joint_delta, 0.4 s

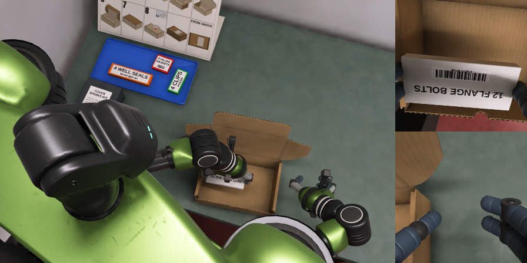R joints 28 -12 107 53 -105 33, 442 -242 1002, 56 26 -79, 41 -91 -1, 40, tips 0 -29 145, 12 28 147, -12 28 147. L joints -43 -14 111 16 -62 152, 325 -39 973, 0 2 -100, 39 -92 -2, 105, tips 0 60 147, 12 -62 147, -12 -62 147. Torso joints 823. Base. Camera 6 -159 2218, 29 20 -94, 57 -82 0

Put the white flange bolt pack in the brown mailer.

R501499501500500499499t500500500i500500500m500500500 L484558376511571497485t500489501i500509501m500510501 B500500500
